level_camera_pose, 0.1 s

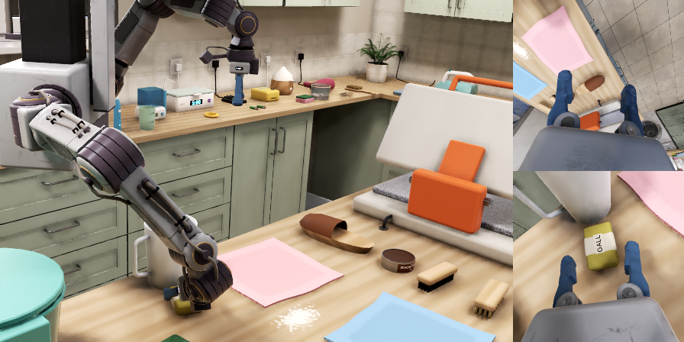R -99 619 1087, -28 58 77, 94 0 34, 72. L -27 296 1476, 0 100 0, 2 0 100, 72. Base. Camera 671, 2 31 95, 100 -6 0
R475655522472558577594500534072 L493574619500600500502500600072 B500500500

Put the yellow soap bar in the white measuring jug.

R475661524472558577594500534072
